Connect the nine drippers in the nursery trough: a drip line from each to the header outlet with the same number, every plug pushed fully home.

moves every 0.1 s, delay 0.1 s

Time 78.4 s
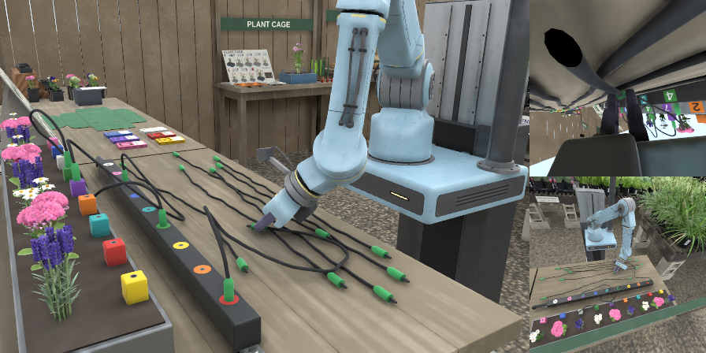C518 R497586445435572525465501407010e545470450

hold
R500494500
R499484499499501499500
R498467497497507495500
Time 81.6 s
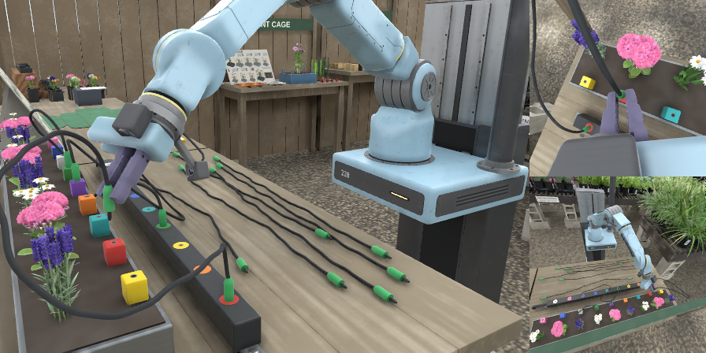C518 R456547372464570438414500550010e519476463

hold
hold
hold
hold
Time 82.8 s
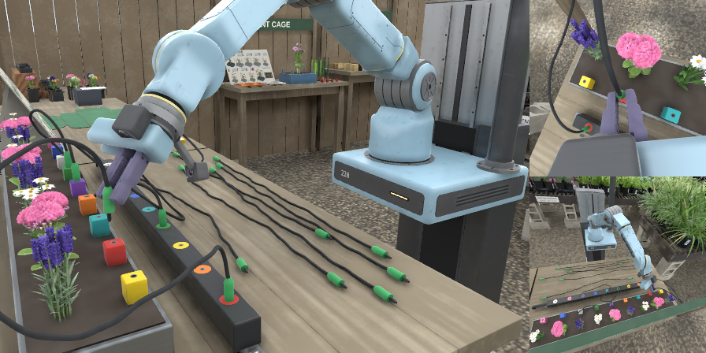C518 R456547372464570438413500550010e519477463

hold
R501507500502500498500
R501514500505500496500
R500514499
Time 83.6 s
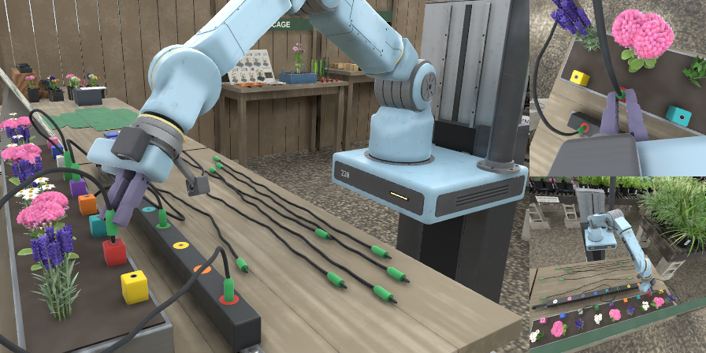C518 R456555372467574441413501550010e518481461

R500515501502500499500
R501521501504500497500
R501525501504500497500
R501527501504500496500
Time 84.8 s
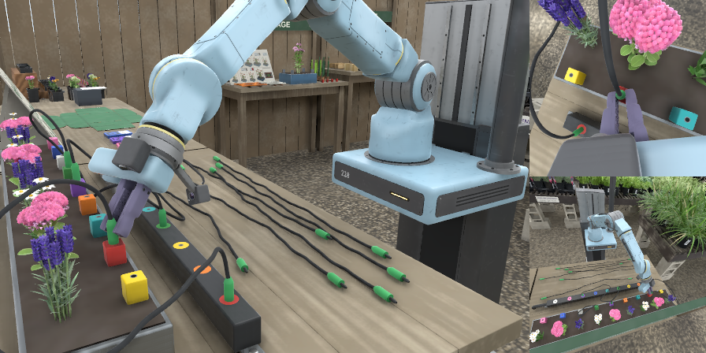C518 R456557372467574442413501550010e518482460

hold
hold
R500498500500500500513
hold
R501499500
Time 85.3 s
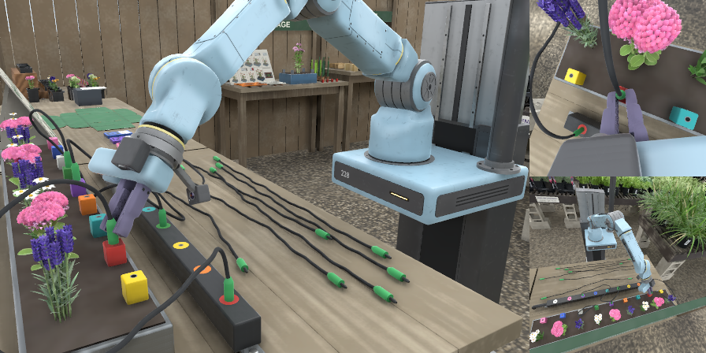C518 R456557372467575442414501551010e518482460

R503500502
R507491508
R511479516500501500500
R512472522503506498500
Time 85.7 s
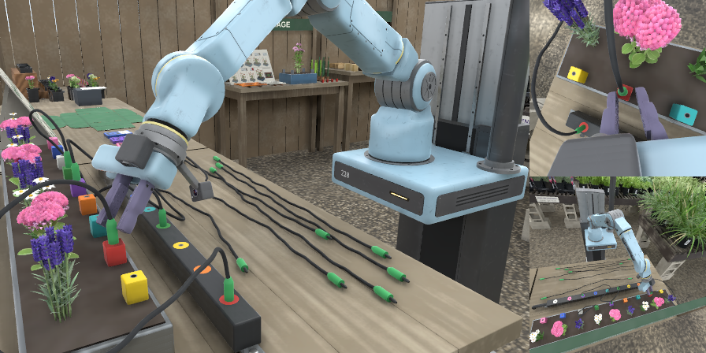C518 R457555373467574442414501551023e519479461

R511472522507512495500
R510475519510518492500
R508479517512522490500
R508485517511524488500
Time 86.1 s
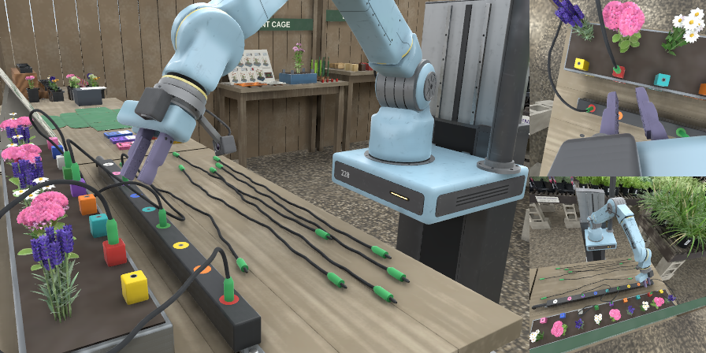C518 R462543383463581455424502565023e531467461

R509490519510524487500
R511498520510524486500
R512505520509524485500
R512508519507524485500
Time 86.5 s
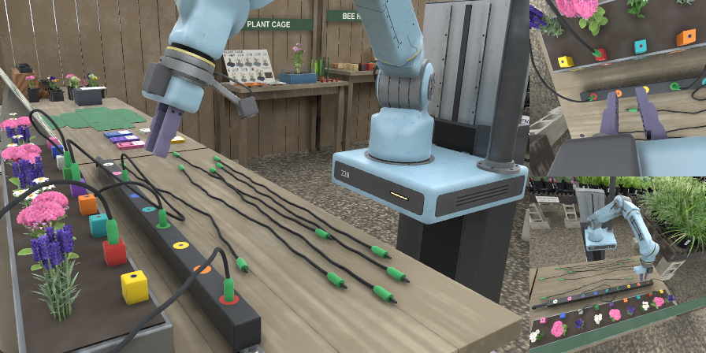C518 R466538391468593480451502587023e540467455

R512509518506524484500
R512511516504524484500
R511512516502524484500
R512512515501524483500
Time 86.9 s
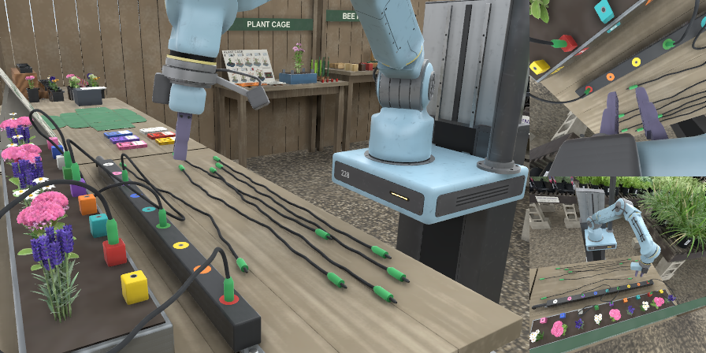C518 R471542399486599497486501599023e539471452

R512512514500523483500
R510512513498523484500
R510513511496523484500
R510514510495523485500
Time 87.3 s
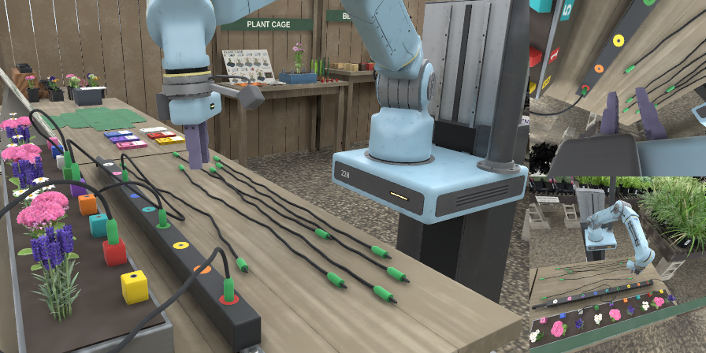C518 R476547405510599497523501597023e534472454

R509514510494523485500
R508514509492523486500
R507515508491524486500
R507516507490524487500
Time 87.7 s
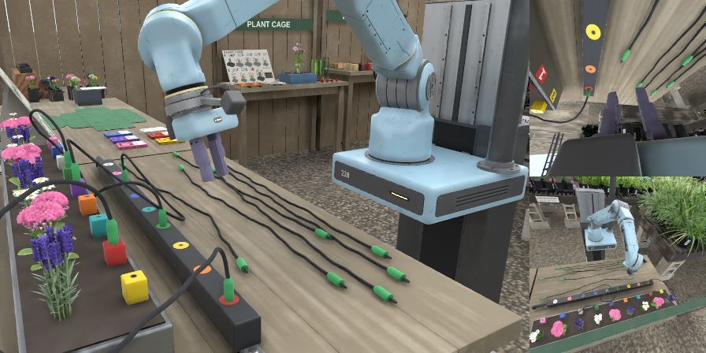C518 R480553410528594481555501583023e530471458

R506518506489523489500
R505519506488523490500
R505521505487523491500
R504525506487521492500
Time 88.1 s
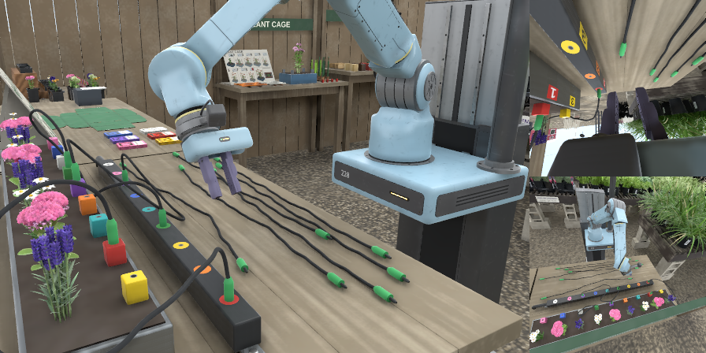C518 R483561412532583455581500558023e526469463

R504529506488518494500
R503529507493511497500
R504526507e492512496
R502515503
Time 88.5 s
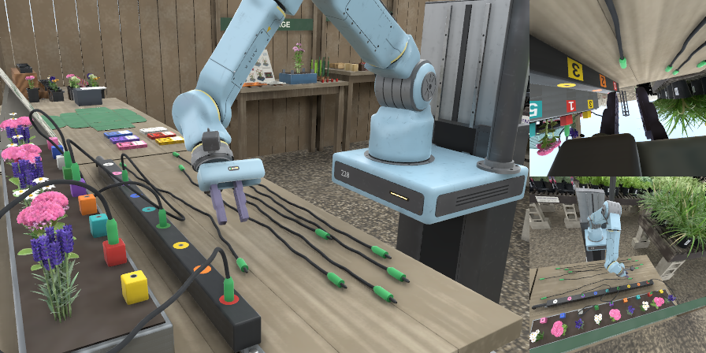C518 R485573415524572435594500535023e520472467

R501505501500500500500
hold
R500500500
hold
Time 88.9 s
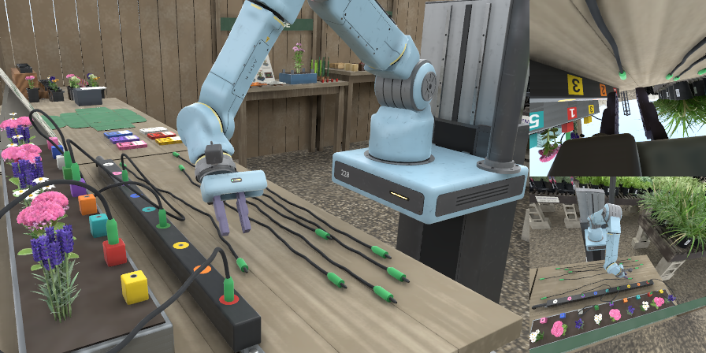C518 R485577416524572435594500534023e519474466

hold
R503505493
R505511485
R507517481
R506520482
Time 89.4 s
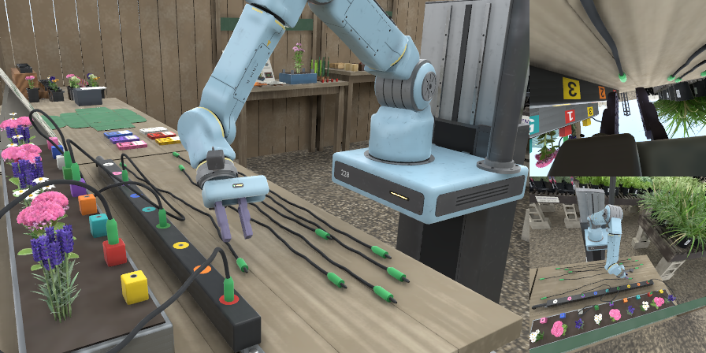C518 R486579413524572435594500534023e519476463

R504518488
R502512495
R500505499
R500503500
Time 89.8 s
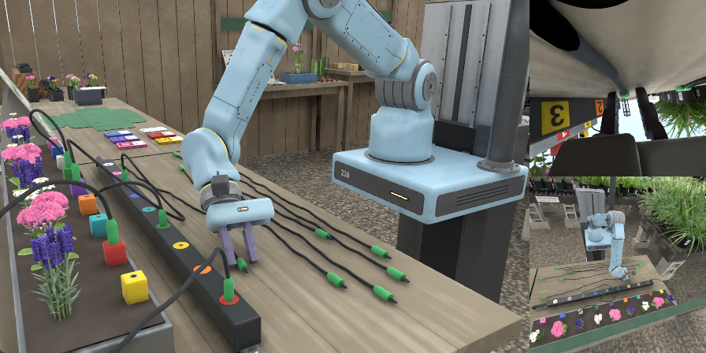C518 R488586408524572435594500534023e519482459

hold
R500503500500500501490
R500503500500500501490
R500503500501500500476
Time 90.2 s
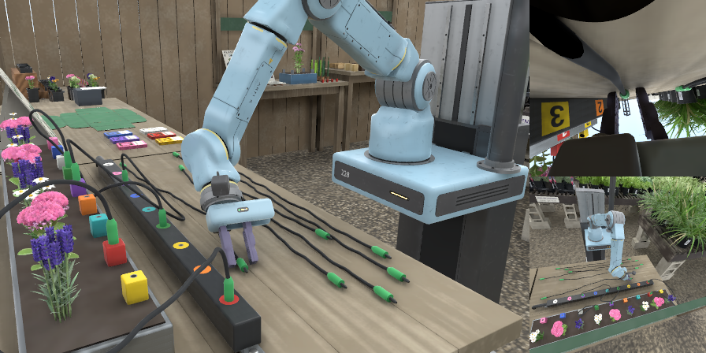C518 R488586408524571434594500534022e518482459

hold
R498503499500501501500
hold
hold
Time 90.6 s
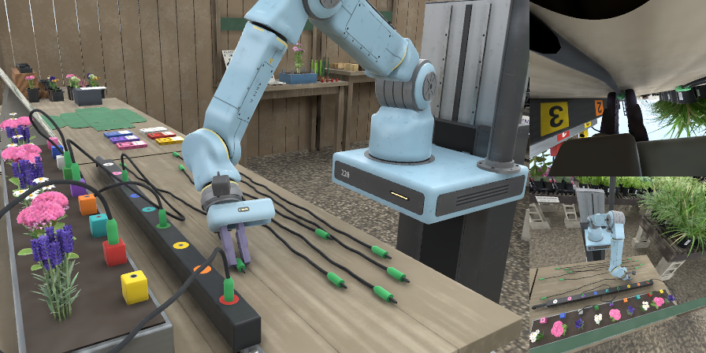C518 R488586408524572434594500534010e519482459

hold
R499495500
R498485501501499501500
R497469504505493506500
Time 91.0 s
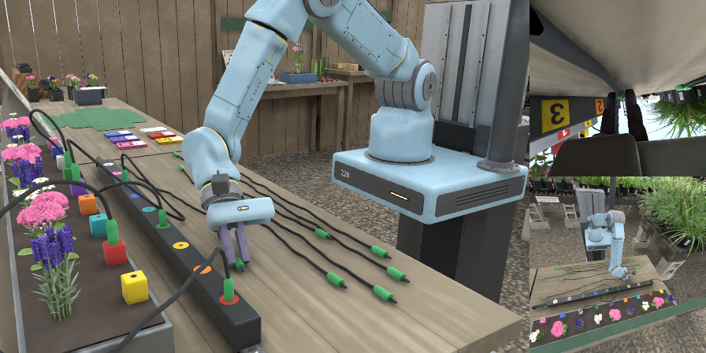C518 R488585408524572435594500534010e519481460

R496460507511486511500
R495461509515482515500
R494466509516481518500
R492469510516481520500
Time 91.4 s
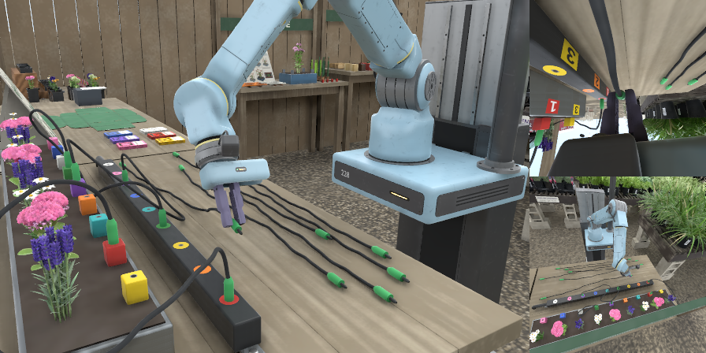C518 R486569411521585453584509554010e528470460

R491472511516482521500
R488475514516482522500
R485477516516482523500
R483481519515482523500
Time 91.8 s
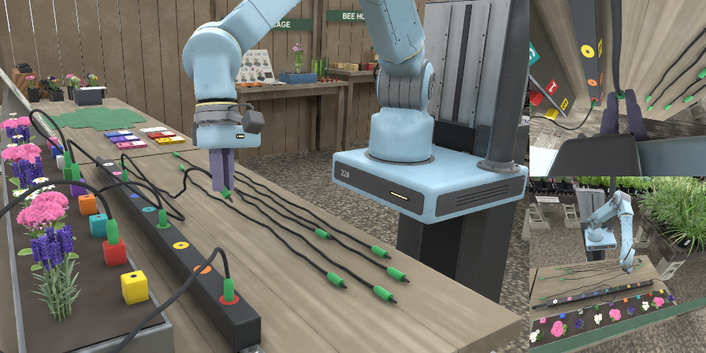C518 R482557416502597477561517578010e541463458

R481485521514482522500
R478488522513482522500
R477491523513482522500
R478494523511482521500
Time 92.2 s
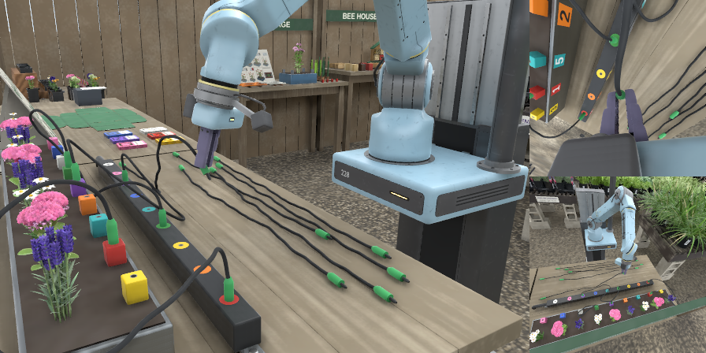C518 R473551425473596493532515594010e550459457

R477496524510481521500
R477498523508481519500
R476502522506480518500
R475506522504480517500
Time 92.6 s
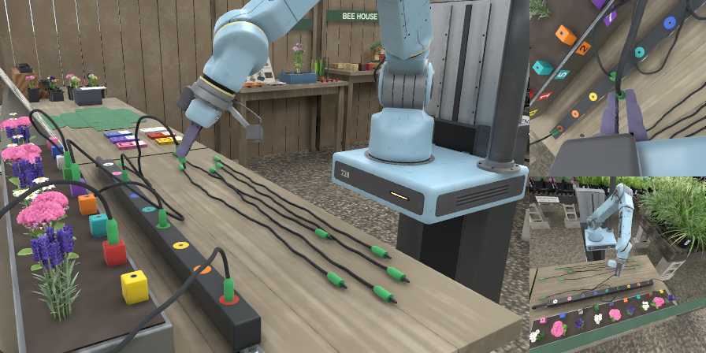C518 R463549435447585494499507600010e552457459

R474510521503480516500
R474521519501482514500
R475530514499486510500
R481532507499492505500
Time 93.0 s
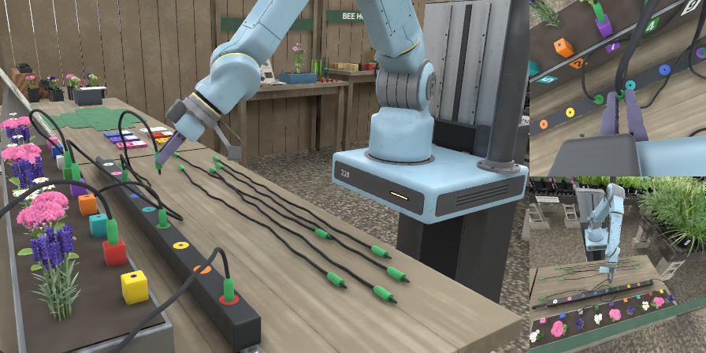C518 R451556443434572480471500596010e538456468

R488529503500497502500
R495517500
hold
R500500500
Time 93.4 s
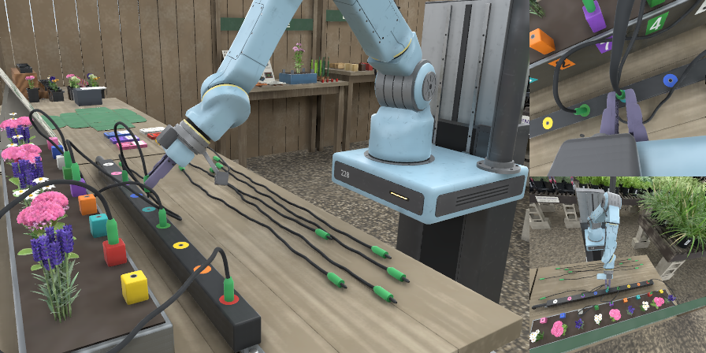C518 R447566444433570476466500594010e527463470

hold
hold
hold
hold
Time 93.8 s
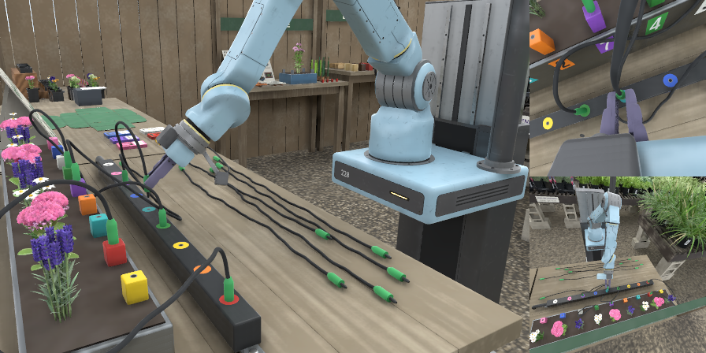C518 R447566444433570476466500594010e527463470

hold
hold
hold
hold
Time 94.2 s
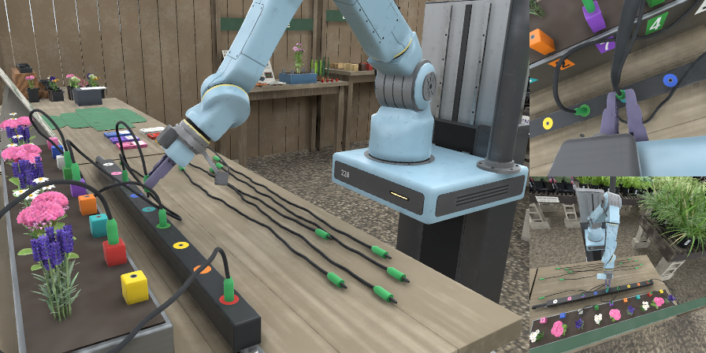C518 R447566444433570476466500594010e527463470

hold
hold
hold
hold
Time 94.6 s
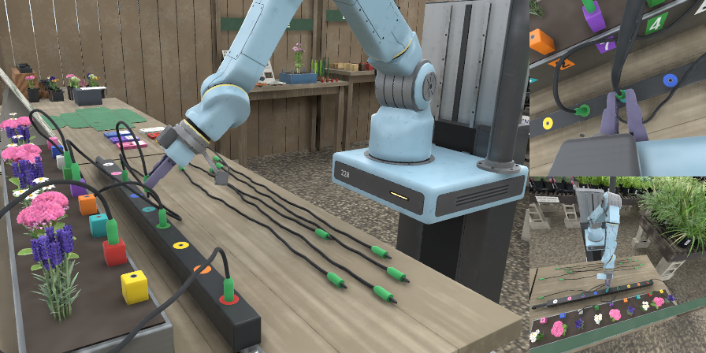C518 R447566444433570476466500594010e527463470

R499506501
R499511501499500500500
R499511501
R499509501
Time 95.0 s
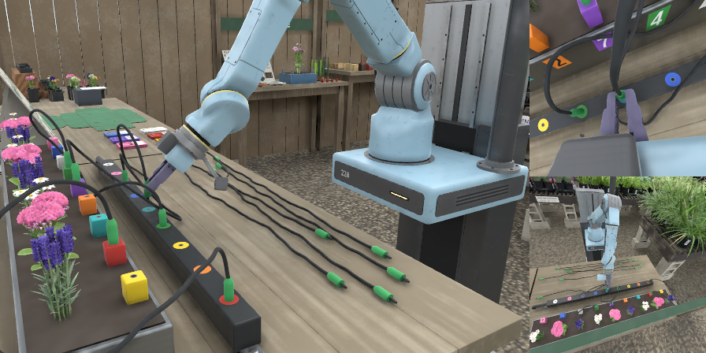C518 R447569445433570476466500594010e525464469

R499510500
R500512500
R501512500
R501514500501500498500
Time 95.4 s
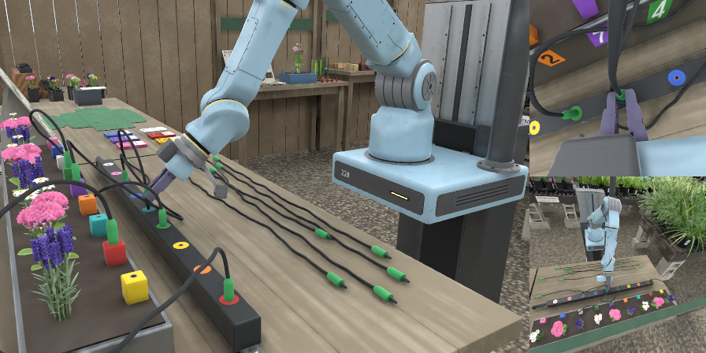C518 R446573445432569475466500594010e523467468

R500514500
R500516501501500497500
R501518501501500496500
R501518501
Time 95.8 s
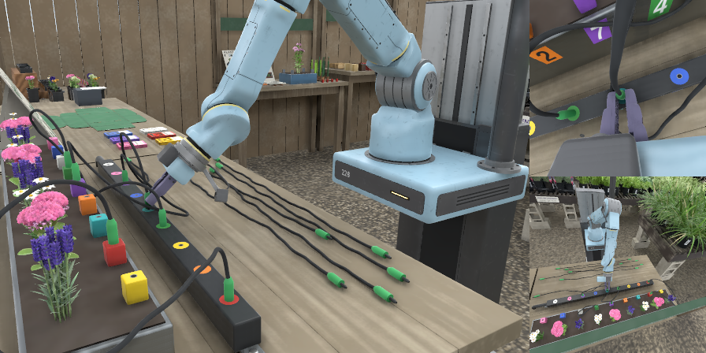C518 R446575445433570475466500594010e522469468

hold
hold
R500511501
R500507501501501498500
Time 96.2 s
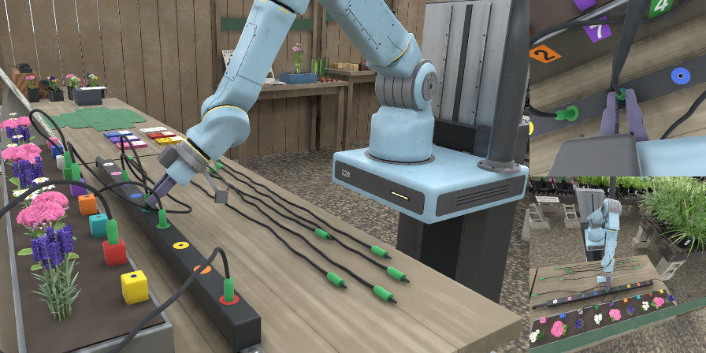C518 R446575445433570475466500594010e522469467

R500503500500501499500
R499499500
R499498500500500500500
hold
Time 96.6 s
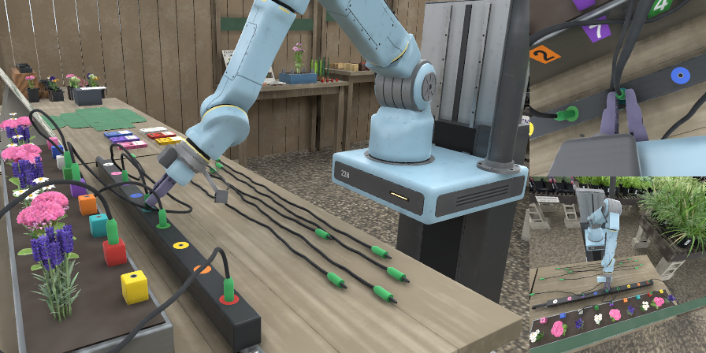C518 R446575445433570476466500594010e522469467

hold
hold
hold
R500499500500500500514
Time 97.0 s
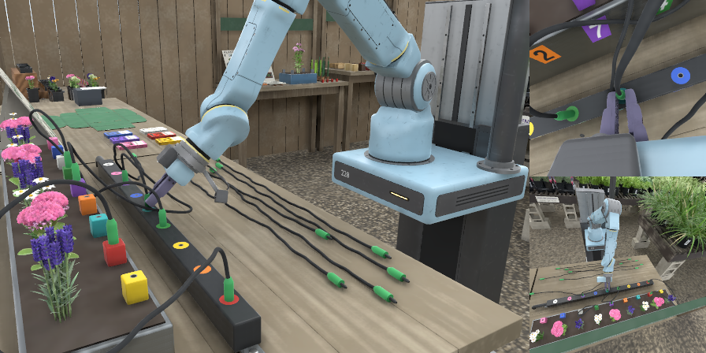C518 R446575445433570476466500594010e522469468

hold
R501499499
R503498500
R512489503
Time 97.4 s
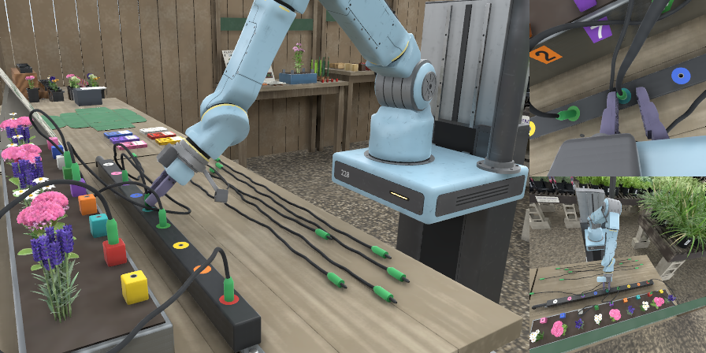C518 R447574444433570476466500594024e522468468

R521477506500499500500
R528461509503494500500
R529452513508488500500
R518452521513482500500
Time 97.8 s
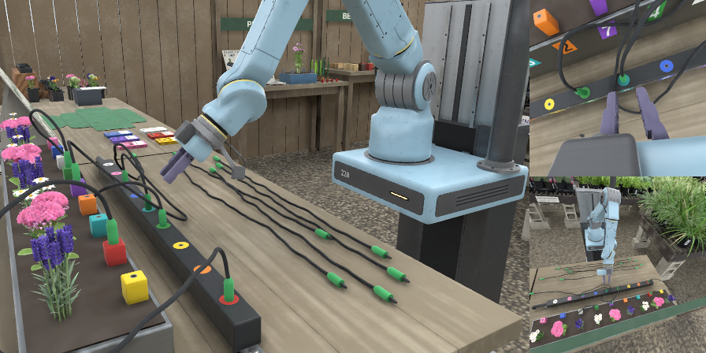C518 R456562448435571474460497592024e530459472

R503460531516479499500
R488476538519480498500
R481490541520482498500
R477499541520484497500
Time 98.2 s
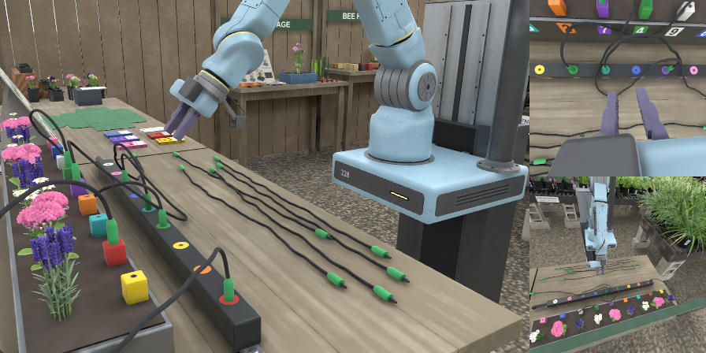C518 R456548461443579475436477573024e535445491

R474502545523484496500
R474504546525484495500
R475504544525485494500
R475504546526486492500
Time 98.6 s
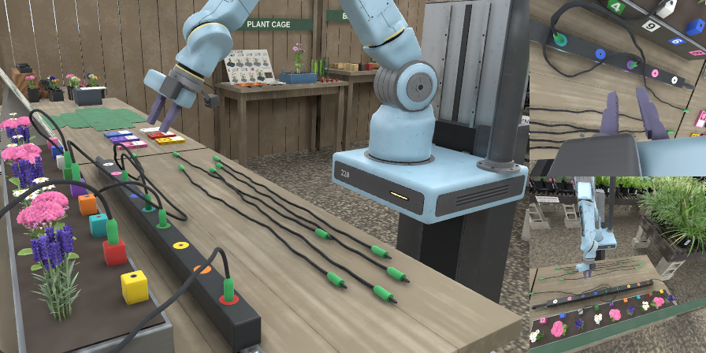C518 R445549481454588492419461544024e525446507

R476504545526486491500
R475504545526485490500
R475503546525485489500
R474505547524484488500
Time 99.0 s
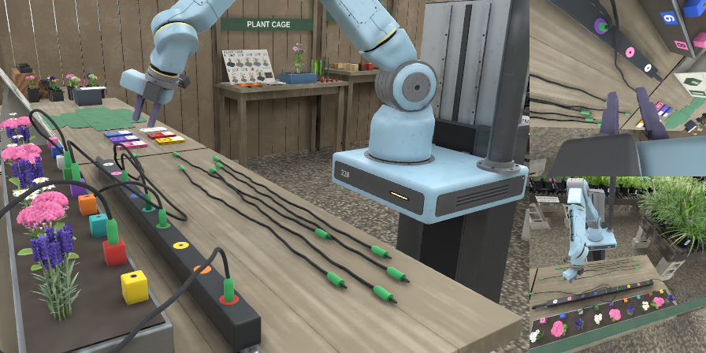C518 R434550501465592518407463509024e515453512

R474508547523482488500
R473516547521481488500
R473524545520480489500
R475536542517480490500
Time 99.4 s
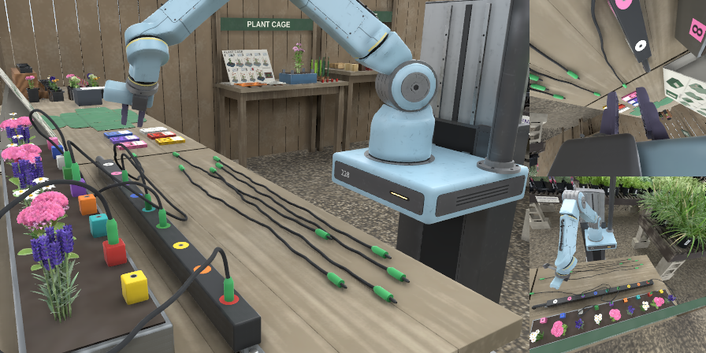C518 R422556521474588540405484474024e504464515

R478545536513481492500
R482543528508486495500
R488535517
R494521509
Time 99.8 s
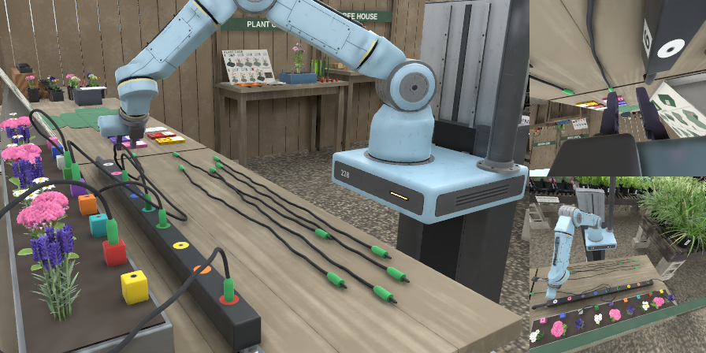C518 R413573536473583549413500451024e493479518

R498509504
hold
hold
hold
hold
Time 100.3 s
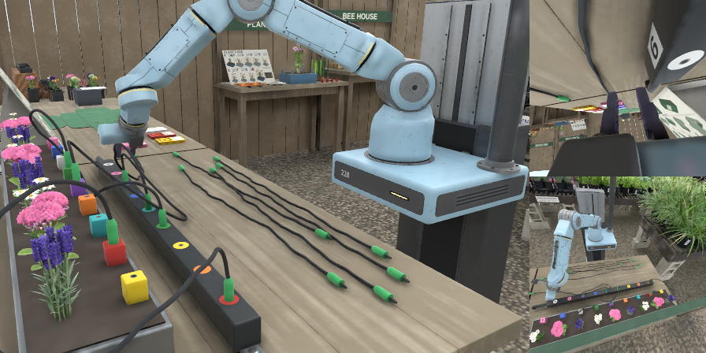C518 R412577537472583548413500451024e491483518

R500489505502501501500
R500478513505503502500
R500474527507506503500
R499480539509508504500
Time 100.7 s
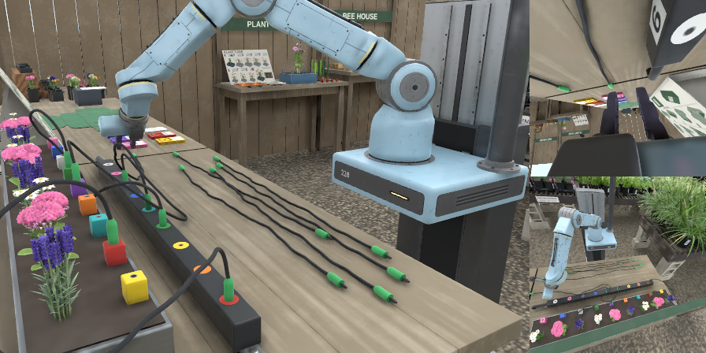C518 R412571541472580553412500453024e492481518

R499499544508507504500
R499518540506505503500e491517510
R499525529504503502500e490519510
R500521516
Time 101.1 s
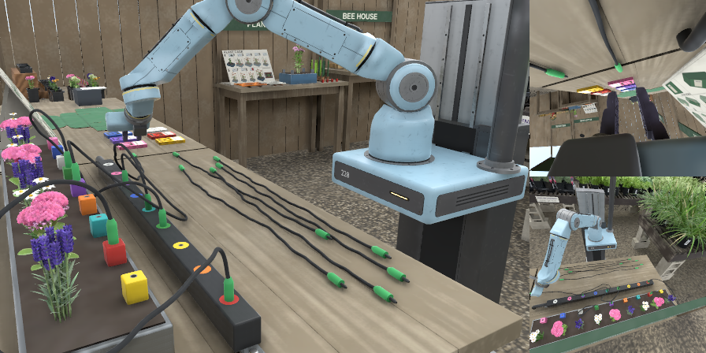C518 R412572559474572564407500462024e491484521

R500512505
R500504502
hold
hold
R497505507500497499500
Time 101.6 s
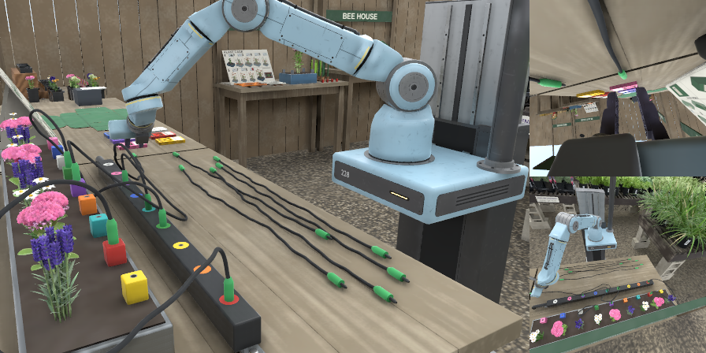C518 R412577561473572564407500462024e488488522

R494511515500494500500
R492517519500493500500
R492519517500493500500
R495518512
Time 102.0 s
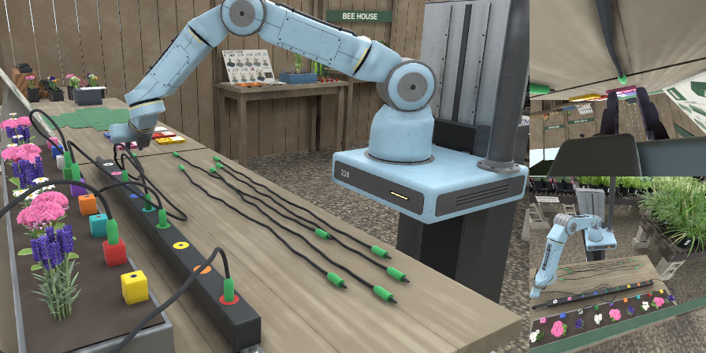C518 R410581567469572562410500456024e487491526

R498513505
R500506500
hold
hold
